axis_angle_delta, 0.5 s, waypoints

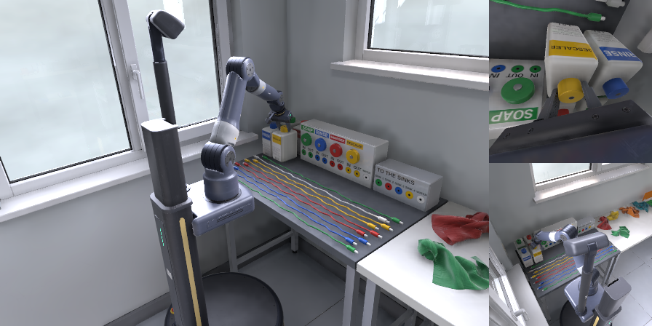R 606 215 181, 44 19 -88, -39 92 0, 43. Base. Camera -569 -1115 812, 51 75 -42, 81 -58 -6

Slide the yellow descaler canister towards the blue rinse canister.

position: -0.1 0.8 -0.6; rotation: 0.65 0.42 -0.64 0.5; gripper: 3.3
base: 0.0 0.0 0.0
